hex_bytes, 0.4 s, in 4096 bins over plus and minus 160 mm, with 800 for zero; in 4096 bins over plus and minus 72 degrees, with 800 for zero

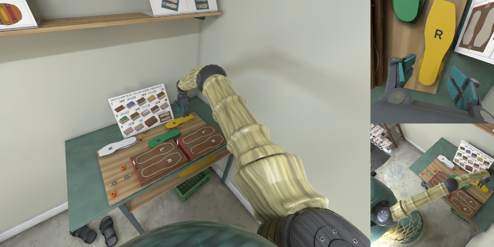R -18 741 943, 0 100 -1, -49 0 87, 83. Base. Camera 844, 0 67 74, 100 0 0

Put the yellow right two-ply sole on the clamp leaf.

7F57F4A9D8008008005B7800800800
